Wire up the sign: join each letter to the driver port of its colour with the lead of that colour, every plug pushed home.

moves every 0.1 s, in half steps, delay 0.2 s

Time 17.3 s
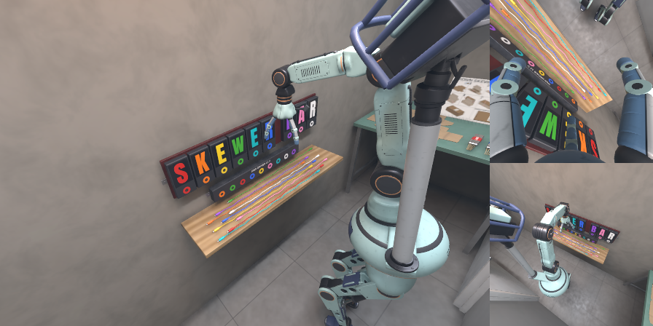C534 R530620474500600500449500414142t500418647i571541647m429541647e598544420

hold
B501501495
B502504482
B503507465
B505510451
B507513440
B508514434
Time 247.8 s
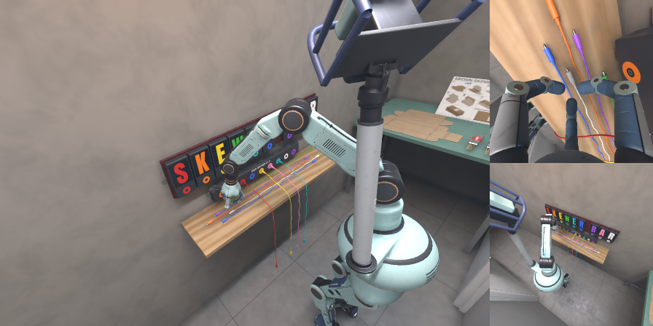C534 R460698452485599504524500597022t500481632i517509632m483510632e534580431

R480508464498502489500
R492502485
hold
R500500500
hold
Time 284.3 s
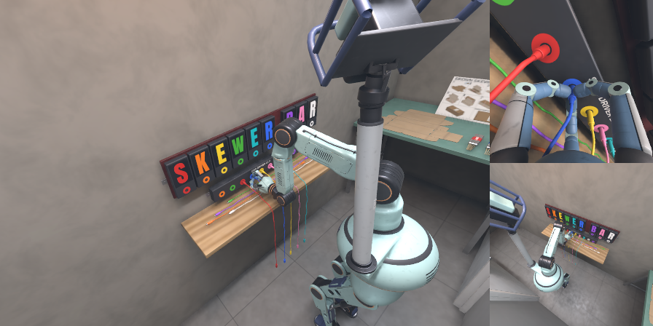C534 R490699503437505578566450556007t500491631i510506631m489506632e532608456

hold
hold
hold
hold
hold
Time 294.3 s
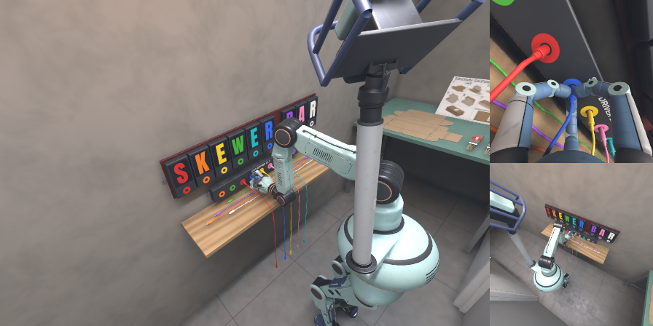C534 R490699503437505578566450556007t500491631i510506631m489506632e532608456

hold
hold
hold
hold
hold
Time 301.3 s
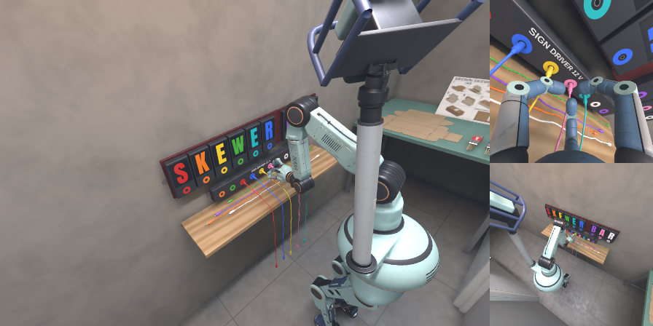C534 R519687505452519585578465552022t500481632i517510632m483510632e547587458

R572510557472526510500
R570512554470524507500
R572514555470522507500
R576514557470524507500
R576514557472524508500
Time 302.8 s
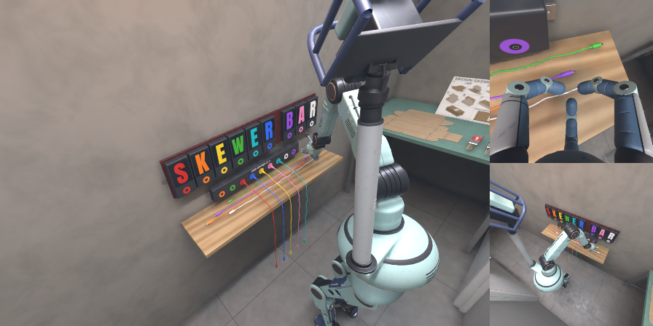C534 R583699553497578563599512490022t500481632i517510632m483510632e587574470

R520502515472524510500
R520502515472524508500
R522502516472526508500
R520502515472524508500
R520502515472524508500
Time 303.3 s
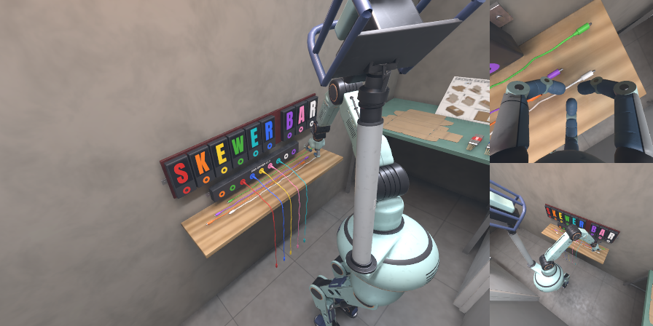C534 R588700557500592540592515464022t500481632i517510632m483510632e590577474

R521502518473526506500
R519502517473526506500
R519504517473524504500
R518504515475522504500
R512502510483516503500
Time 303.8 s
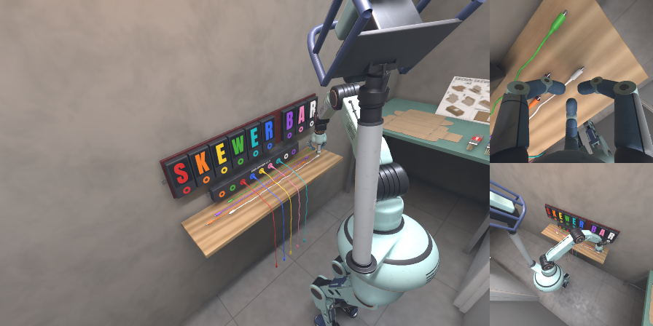C534 R594701561501599515580508440022t500481632i517510632m483510632e594587481

R509502506490510500500
R506500501494506499500
hold
R500500500
hold
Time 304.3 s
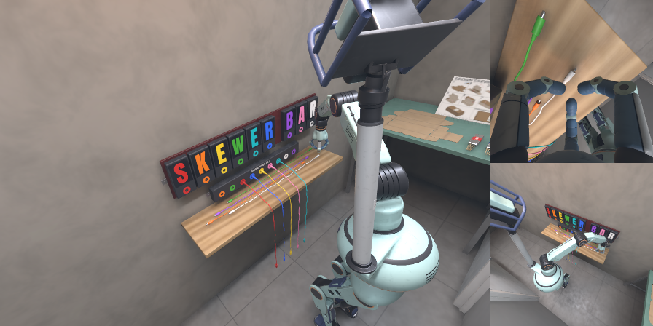C534 R597701563500600500571500429022t500481632i517510632m483510632e597596486

R498504500
R498514500500504500500
R498528500500508500500
R498544500500512500500
R498550498500514500500
R498544498
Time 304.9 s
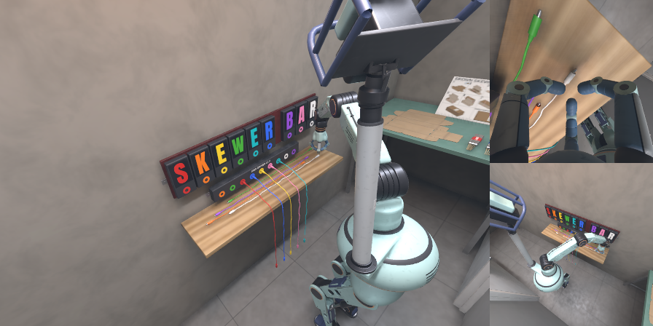C534 R597704563500600500568500427022t500481632i517510632m483510632e597598487

R500532500502504500500
R500522500
R500512500500500500500
hold
hold
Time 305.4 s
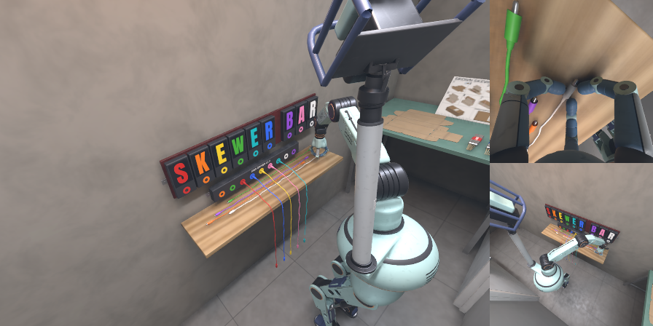C534 R597715562500600500563500422022t500481632i517510632m483510632e596604489

R500502500t500505500i496498500m504498500
hold
Ri496498500m504498500
Rt500500499i499499499m500499499
R500504500t500501498i497497497m503497497
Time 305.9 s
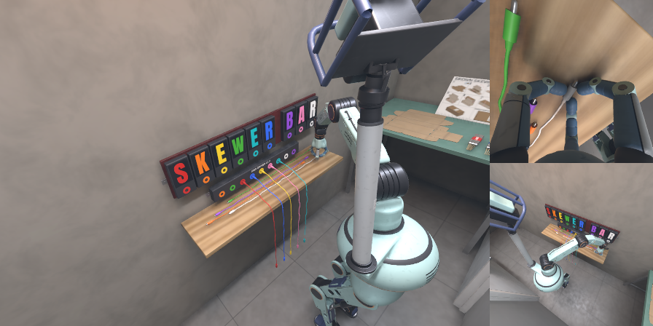C534 R597715562500600500563500423017t500484632i514509632m485509632e596604490

R500502500t500503498i496497497m504496497
R500494500t500503499i497497498m503497498
R500484498t500502499i500499500m501498499
R505472493500502500500
R515466482500504500500
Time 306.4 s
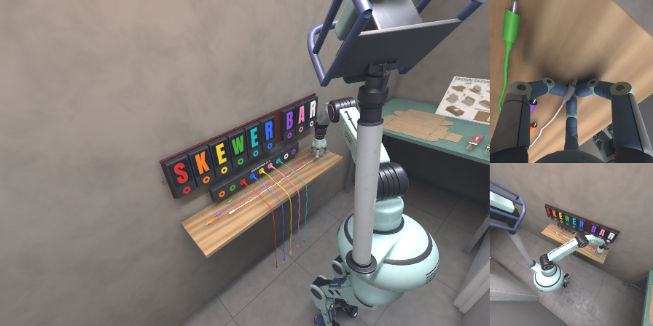C534 R597715562500600500563500423014t500484632i512507631m487508631e596604489

R531474463500510500500
R548484443500516500500
R558494431500518500500
R559502427500520500500
R547510435498516500500
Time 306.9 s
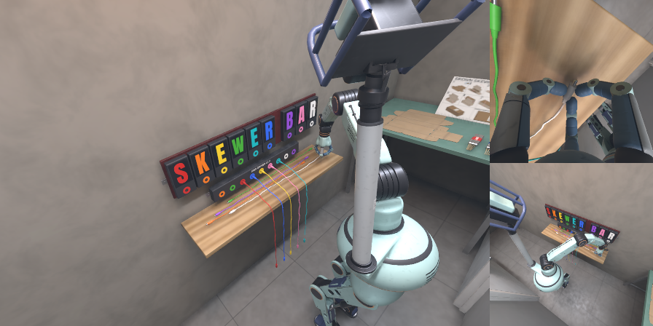C534 R603708555500600500557500418014t500484632i512508631m487508631e599593485

R533518451498512500500
R515524472
R502528488
R496520497i501498500m501497499
R498512500
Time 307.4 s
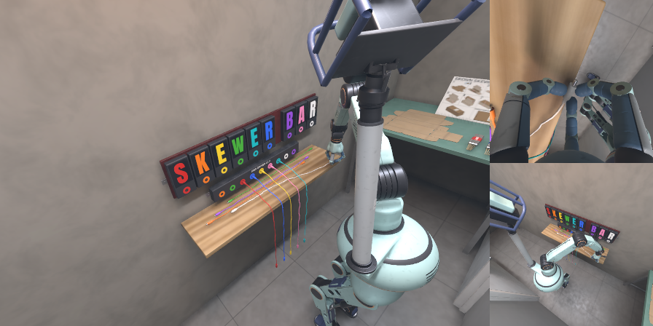C534 R614712540500600500546500411014t500484632i512508631m487508631e604585481

hold
R500502500500502500500
hold
hold
Ri501499500m500498499
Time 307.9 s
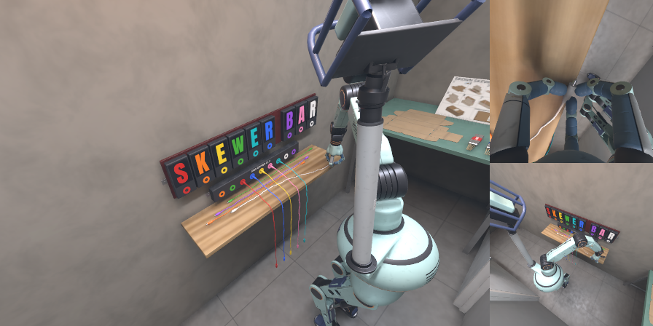C534 R614715539500600500546500411014t500484632i512507631m487508631e604587482

Rt500501500i501500500m500499500
Rt500499500m499501500
Rt500497500i503502500m497502500
Rt500495500i504503500m495502500
Rt500491500i508505501m493504501
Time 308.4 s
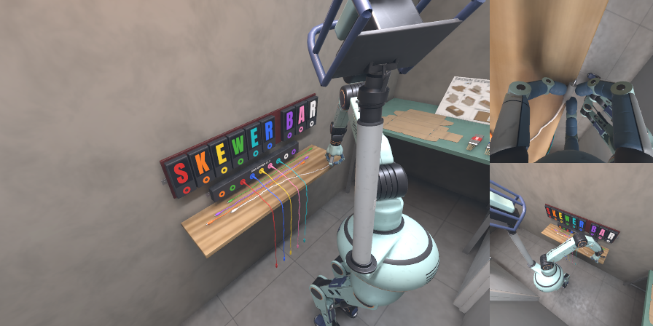C534 R614715539500600500545500411016t500483632i513507631m486509632e604587482

Rt500493500m494503501
Rt500496500
hold
Ri501501500
R500498500
R500492500i501500500
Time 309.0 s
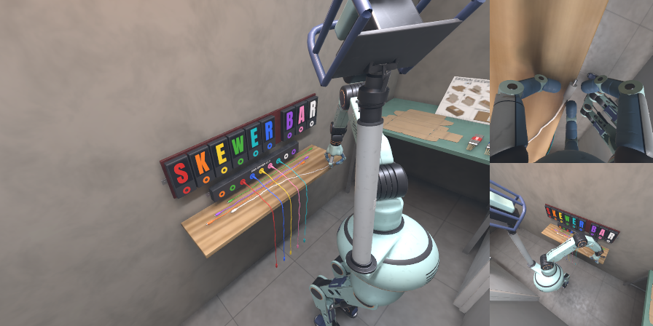C534 R614715539500600500546500411034t500474632i521512632m478512633e604587482

R500486498
R498480498504500501500
R498476498510502504500
R497480495517506505500
R493488493526508504500
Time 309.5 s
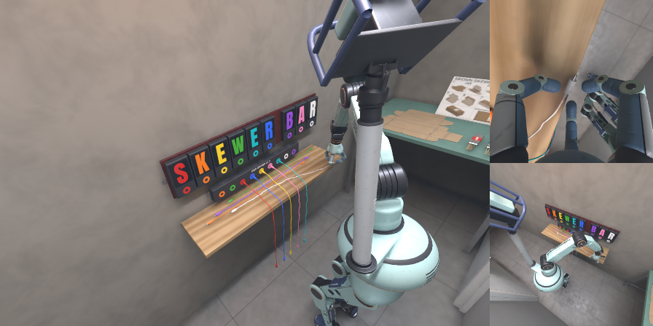C534 R614711539499600502545502411035t500474632i522513632m478513633e604584480

R493494491531508499500
R493496491531508495500
R491498490528508489500
R491498490527506484500
R491498492526504480500
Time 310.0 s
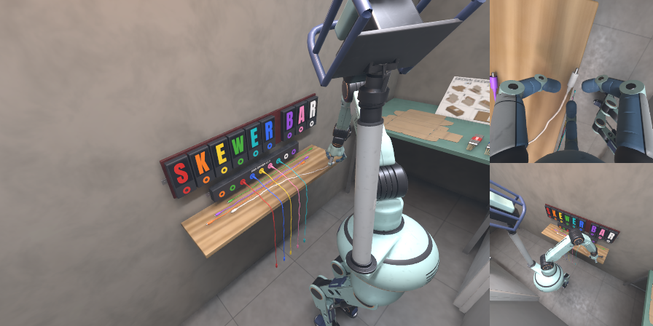C534 R612709538500597525540523411035t500474632i522513632m478513633e602576474

R493498491525504474500
R493500491519504471500
R491500490515502468500
R491500492513500468500
R493500495512502465500
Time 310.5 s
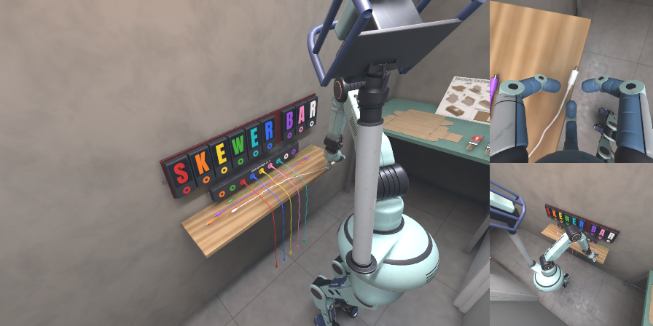C534 R611708536523585547543534416035t500474632i522513632m478513633e594574472

R493500495510502465500
R492500497510502467500
R492500497508502467500
R492500497506504464500
R492500497506506466500
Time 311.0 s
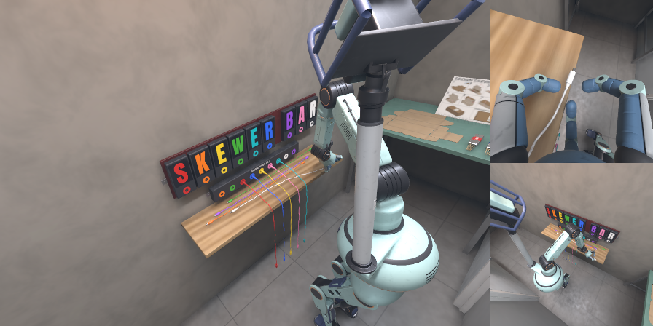C534 R609707535546570554551529419035t500474632i522513632m478513633e582580474

R493500495505506468500
R494500497504504476500
R496500497501502484500
hold
R500500500500502498500
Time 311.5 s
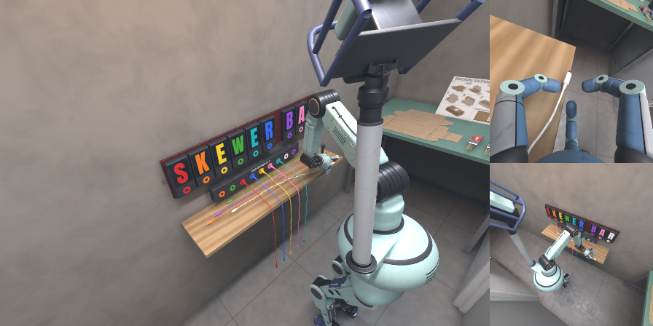C534 R608707533566552554554517418035t500474632i522513632m478513633e572590477

hold
R500502500
R502502500500498500500
R508506503502494498500
R513512508502490498500
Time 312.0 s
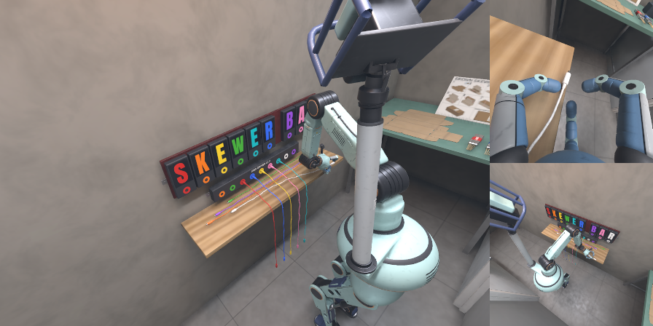C534 R608707533568549554554515417035t500474632i522513632m478513633e571591477

R522520514503484496500
R528526517505480495500
R525528518505484497500
R518524515502490498500
R512518512
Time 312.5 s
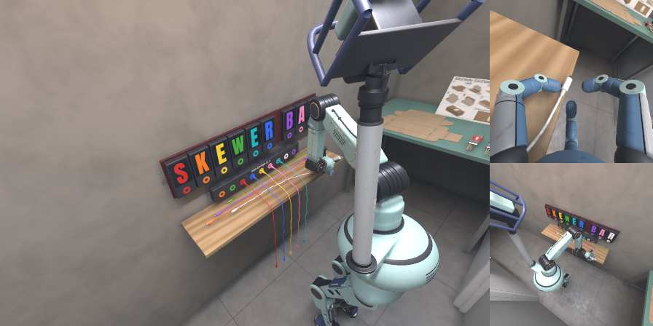C534 R613711537563546563565515425035t500474632i522513632m478513633e574596481

R507512507
hold
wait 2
R502500500t500505500i496498500m504498500
R502498500
Rt500505500i496498500m504498500
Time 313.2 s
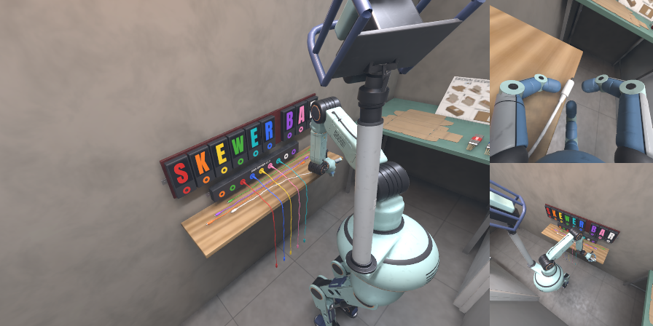C534 R615715539561545566567515427035t500474632i522513632m478513633e577600484

R500498500t500503500i496498500m504497500
Rt500503500i496498500m504497500
Rt500503500i496498500m504497500
Rt500504500i496498500m505498500
Rt500504500i496498500m505498500
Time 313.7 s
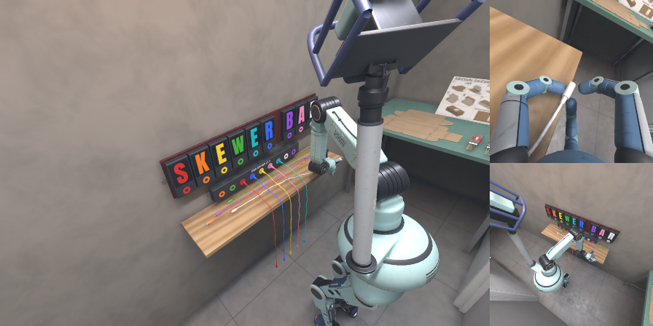C534 R616714539561545566567515427022t500480633i517510632m484509633e577600484

R500496500t500504500i496497500m505498500
R500492498t500504500i496497500m505497500
R500486498t500499500i496497500m500499500
R500482498t500501499i499500499m502498498
R502488500t500503498i497499497m505497496
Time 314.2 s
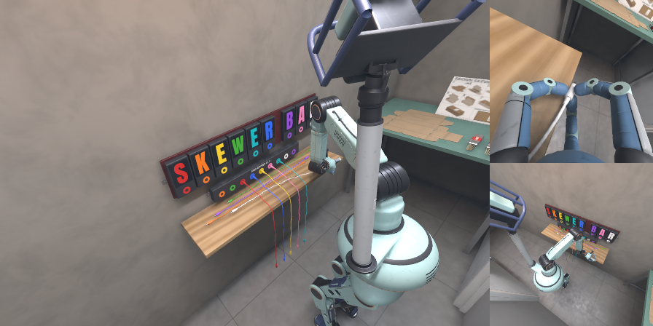C534 R616714539561545565567515427010t500486633i511506633m490507634e577599484

R502496500t500505498i497499497m506497496
hold
Rt500503498i497498498
R500498500t500504497i495497496m506495495
R500490502t500510493i488492490m513491488
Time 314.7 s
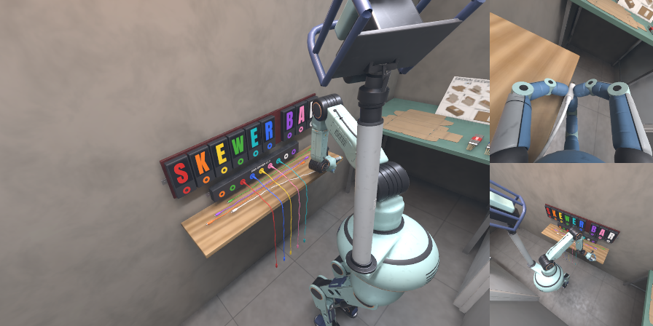C534 R616711539561545565567515427008t500486633i510506632m491506633e577597483

R499478504500500502500t500516488i481488482m520487480
R498452514497498504500
R496428524493496505500t500514490i483490485m518488483
R495412530493494507500m518487483
R492402535494492509500
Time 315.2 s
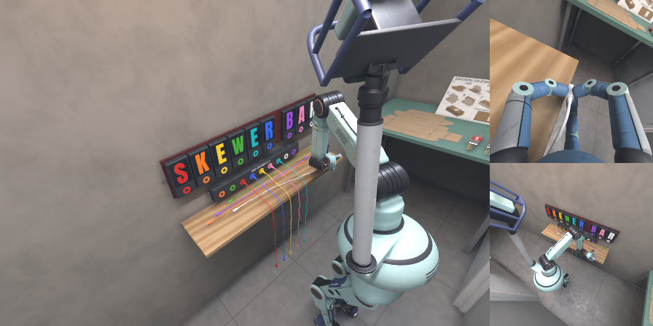C534 R615705540560546566567516428007t500487632i509505631m491506632e579591480

R492398537494492509500
R493400539497490508500
R493398539499486508500
R494398537499484506500
R494398537499484506500
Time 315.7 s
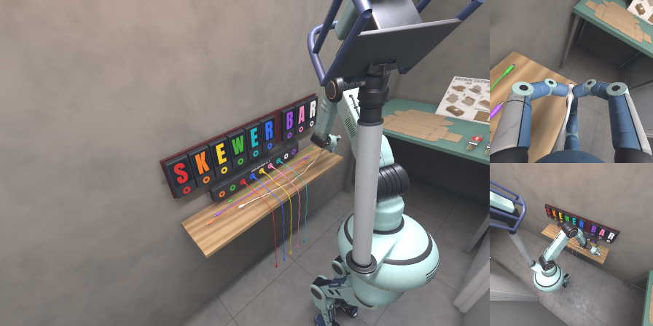C534 R613679550551554567571517432006t500487632i509505631m492506632e585569466

R491398539501482506500
R491398539503480505500t500515489i482490484m519486481
R494400537504478501500t500517487i480489481m521485477
R494402534506478499500t500519485i478487478m523484474
R491400529509480497500t500520483i477487476m524483472
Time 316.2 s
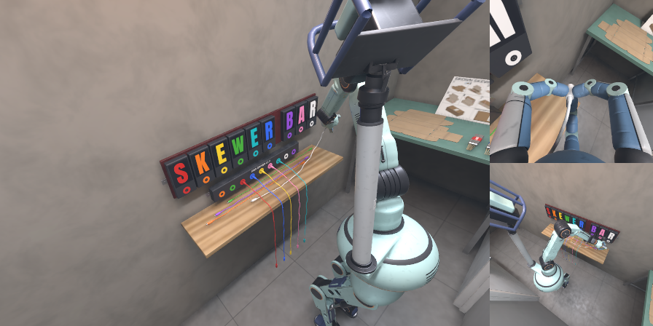C534 R611651561536556575581521445006t500487632i509505631m491506632e592556450

R489394518512484492500t500520484
R487398506514490488500i478487477
R486394500518494487500
R485396495518496487500
R485396495518496487500
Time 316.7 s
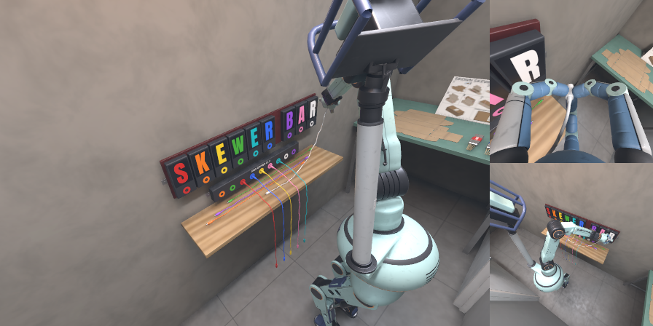C534 R608623567526547584590520461006t500487632i508505631m491506632e594550439

R487396496520498487500
R487394496520500487500
R485394493520500487500
R485396493520500487500
R487394496520500489500
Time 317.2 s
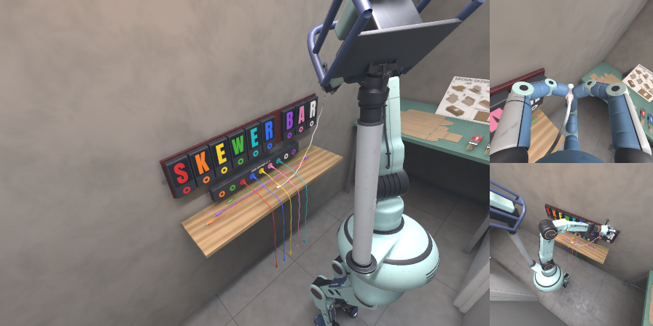C534 R604593566529528592593516466006t500487632i508505631m491506632e594546427

R487400496518500489500
R487406496518500489500
R488420498515502492500
R490438498513502494500
R492452499511500496500
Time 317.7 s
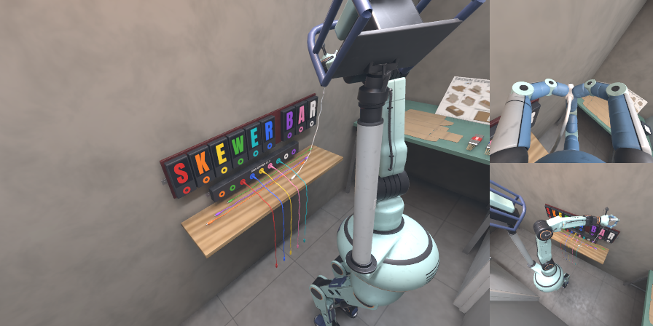C534 R600565565531508595594511468006t500487632i508505631m491506632e594544420

R494458497509500497500t500520482i478486478
R494462497507502497500
R494462499507502495500
R496462499509502495500
R496462499509502497500
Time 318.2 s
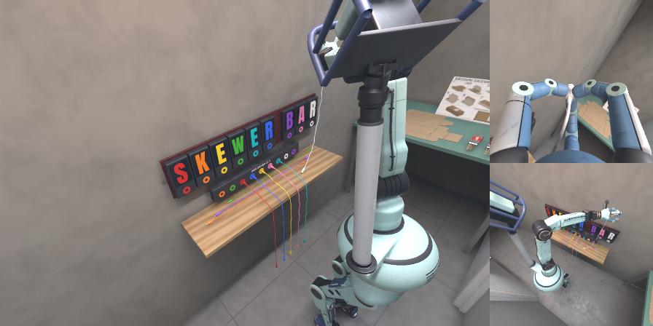C534 R598551564532498595594510468006t500487632i508505631m491506632e594544419

R494462499509500497500
R494466499507500497500t500517486i482488483m521484477
R496474499504502499500t500514489i485490487m518486481
R498484500504502499500
R498492500
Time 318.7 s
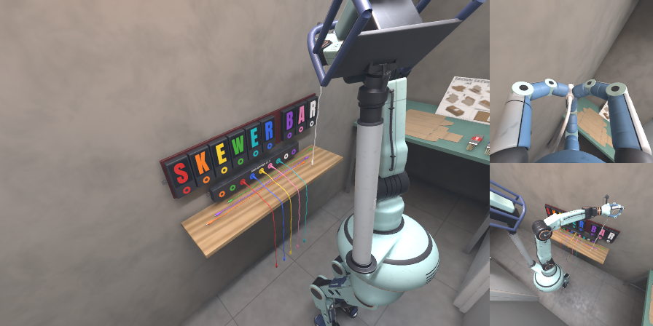C534 R597541564533491594594510468006t500487632i508505631m491506632e594544419

hold
hold
hold
hold
hold
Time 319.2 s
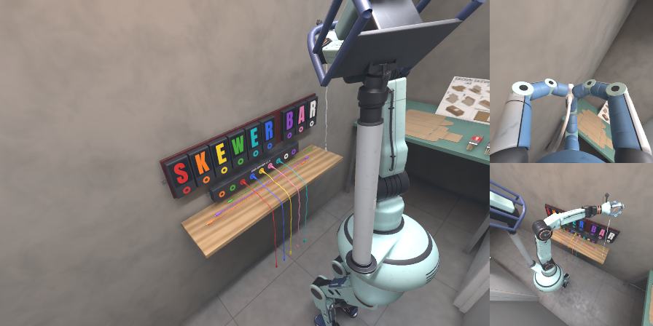C534 R597538564534488593594510467006t500487632i508505631m491506632e594544420

R500498498
R500498488498502498500
R500500474499504494500
R502500454498508489500
R500498437496512485500
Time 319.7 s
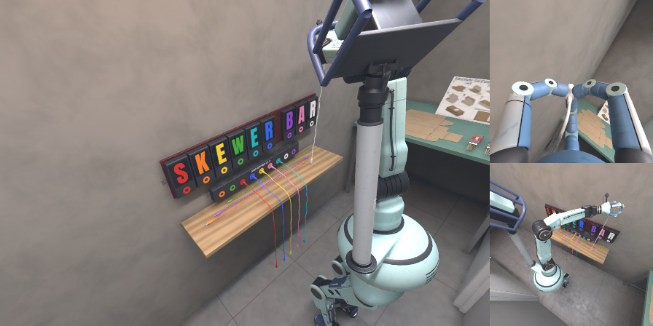C534 R597538563534489593594509466006t500487632i508505631m491506632e594544419

R500498429497516483500t500516488i485489486m519485479
R501498423497516481500t500518486i482488483m521484476
R501498423497514481500t500519483i480487480m523483472
R501498423497514481500t500520482i479486478m524483470
R501498423497516483500m524483471
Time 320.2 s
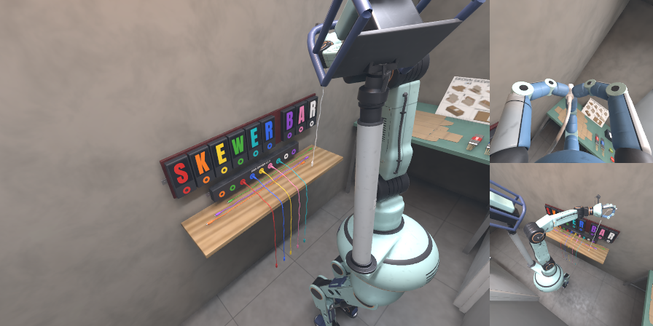C534 R597538546543485589590495456006t500487632i509505631m491505632e597542406

R501498423496514485500i479486479
R501498423497514483500
R503498421499514484500
R503498423498512486500
R500498425496510487500
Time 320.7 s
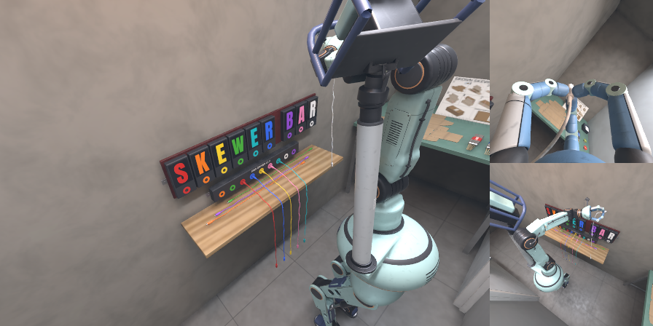C534 R597537526550480584583481447006t500487632i509505631m491506632e605542394

R501498423496510487500
R500502427498508489500
R497520447496504489500
R493542466494502489500
R487568492489500490500
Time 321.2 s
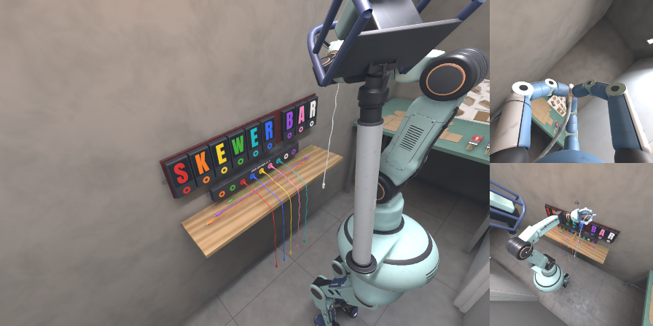C534 R598537503555475580573468439006t500487632i509505632m491506632e617544384

R480588513486498489500
R478598525486496489500t499519484i481487482m523483473
R477604527484496489500t499517485i483489484m521484476
R477604527483496491500t499518485i483488484m522484475
R477604527483496491500t499520483i481487481m523483472
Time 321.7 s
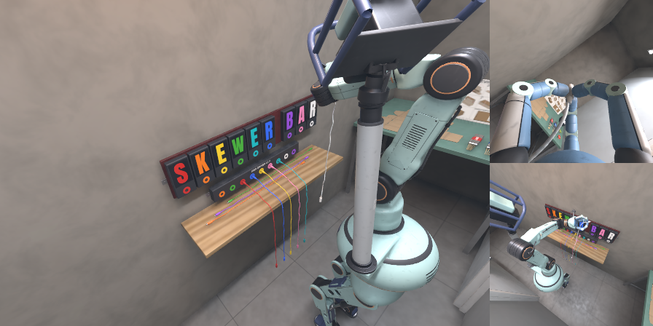C534 R594556501551477583570455444006t500487632i509505632m491506632e617543388

R479602527483496491500t499518485i483488484m522484475
R480600525481496493500t499520483i481487481m523483472
R480600525481496493500t499520482i479487479m524482470
R477602527483496493500t499520482
R477600527483496493500t499520482
